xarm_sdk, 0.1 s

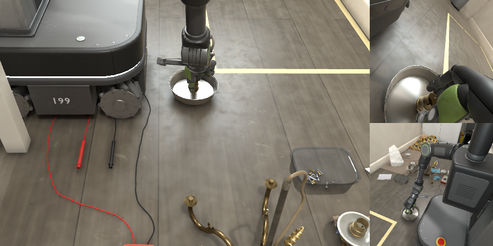R 361 -70 48, 1 0 -100, 24 97 0, 39, tips 16 22 113, 25 76 114, 6 78 114, -12 46 60, -26 44 56. Camera 267 -943 756, 6 70 -71, 100 -5 4
arm.set_servo_cartesian([361.4, -69.7, 48.0, 180.0, 0.3, 166.2])
arm.set_gripper_position(400)
arm.move_thumb(16.4, 21.6, 113.1)
arm.move_index(25.1, 76.4, 114.0)
arm.move_middle(6.4, 77.9, 114.0)
arm.move_ring(-12.2, 45.9, 60.1)
arm.move_little(-25.8, 43.7, 56.5)

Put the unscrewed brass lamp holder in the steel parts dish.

arm.set_servo_cartesian([361.5, -69.8, 56.5, 180.0, 0.3, 166.3])
arm.set_gripper_position(406)
arm.move_thumb(16.5, 21.2, 113.0)
arm.move_index(25.2, 78.3, 113.8)
arm.move_middle(6.3, 78.0, 114.0)
arm.move_ring(-12.2, 46.0, 62.6)
arm.move_little(-25.8, 43.9, 56.9)
